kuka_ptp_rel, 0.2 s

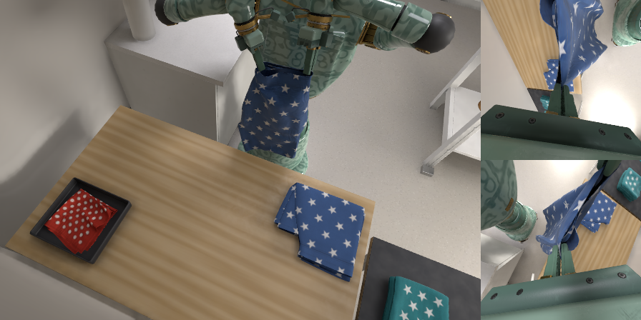R joints 101 42 -61 123 144 -108 -10, 362 -85 417, 7 43 -90, 75 58 34, 4. L joints 133 21 -83 118 151 -126 27, 361 63 457, 42 12 -90, -84 42 -33, 3. Torso joints 358. Base. Camera 1087 95 1090, -48 -14 -86, -37 93 5

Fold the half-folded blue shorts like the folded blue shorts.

R: PTP_REL {A1 -3.45, A2 0.65, A3 -1.00, A4 1.95, A5 -2.99, A6 1.09, A7 -0.83}
R: GRIP(0.0)
L: PTP_REL {A1 -2.05, A2 -0.90, A3 -1.83, A4 2.31, A5 -2.71, A6 1.74, A7 1.63}
L: GRIP(5.3)
